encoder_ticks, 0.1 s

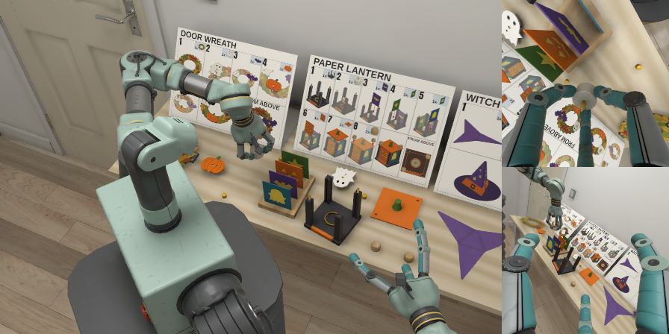R joints 15 47 4 121 -81 73 -150, 419 -183 312, 27 96 -7, 96 -27 -8, 142, tips 0 -82 147, 71 41 147, -71 41 147. L joints 78 76 -83 134 -141 104 -131, 377 366 146, 21 9 -97, -89 -39 -22, 32, tips 0 23 146, 21 -12 146, -21 -12 146. Torso joints 387. Base. Camera -61 -661 1312, 25 62 -74, 89 -46 -8
2213,2580,2090,3423,1123,2873,339,142,0,-82,147,71,41,147,-71,41,147,2932,2918,1100,3577,440,3232,561,32,0,23,146,21,-12,146,-21,-12,146,387,0,0,2048

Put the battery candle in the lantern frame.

2213,2580,2091,3423,1124,2873,339,142,0,-82,147,71,41,147,-71,41,147,2980,2765,1107,3566,418,3346,628,17,0,13,143,10,-6,142,-9,-4,141,387,0,0,2048
